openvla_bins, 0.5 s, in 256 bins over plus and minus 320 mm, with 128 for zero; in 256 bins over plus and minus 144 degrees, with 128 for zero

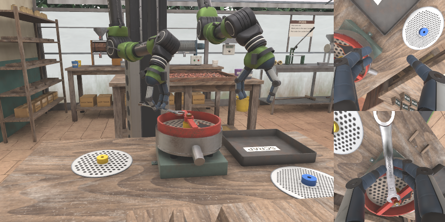R -34 -18 916, 4 95 32, 63 -28 73, 11, tips 0 -14 144, 12 14 146, -12 15 146. L 281 -47 776, 0 97 26, 74 17 -65, 70, tips 0 44 146, 12 -43 146, -12 -43 146. Base. Camera 1189, 0 -97 -26

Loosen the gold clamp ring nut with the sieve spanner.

136 129 125 128 128 128 0 128 128 128 128 128 128 128 128 128 128 128 128 128 128 128 142 128 128 128 128 128 128 128 128 128 128 128 128
